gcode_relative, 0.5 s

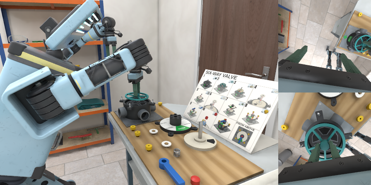R 518 19 149, 2 -1 -100, -75 -66 -1, 31. L 489 317 345, 0 0 -100, 0 -100 0, 110. Base. Camera 59 -871 442, 45 85 -28, 88 -48 -3

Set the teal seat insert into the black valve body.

T1 G91 G1 X-0.9 Y-0.3 Z-36.8 A-1.5 B-2.2 C0.3 S0.0
